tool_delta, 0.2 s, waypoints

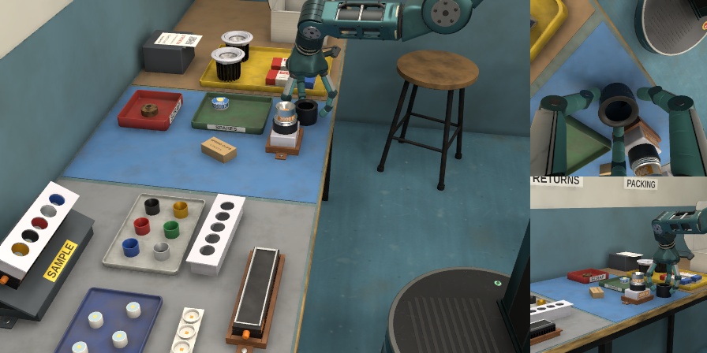R 96 706 1247, 2 99 -11, 17 -11 -98, 62, tips 0 -39 152, 34 20 152, -34 20 152. Base. Camera 736, 0 59 81, 100 0 0

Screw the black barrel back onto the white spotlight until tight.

R500500502500500500475t500507500i493496500m507496500 B500500500
